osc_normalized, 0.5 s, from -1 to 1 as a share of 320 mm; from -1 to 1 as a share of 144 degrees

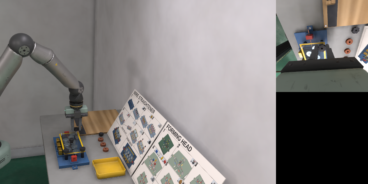R 355 -316 72, 0 0 -100, 59 -80 0, 25. Base. Camera -945 -993 807, 91 25 -33, 29 -96 7

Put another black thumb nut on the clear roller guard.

[0.001, 0.001, -0.034, 0.000, 0.000, 0.000, 0.77, 0.000, 0.000, 0.000]
